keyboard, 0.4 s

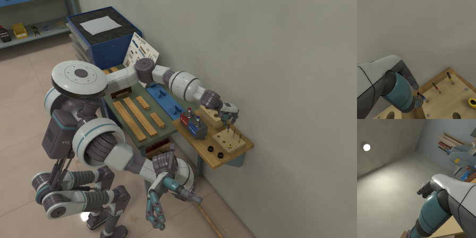R -6 767 407, 64 -16 -75, -77 -23 -60, 119, tips 21 -14 152, 30 130 154, 6 130 154. L 282 1122 1133, 7 100 3, -88 8 -46, 8, tips 21 -38 153, 23 -78 155, 9 -54 93. Camera 1217, -1 69 72, 100 1 0

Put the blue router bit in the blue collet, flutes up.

L> f21 x1
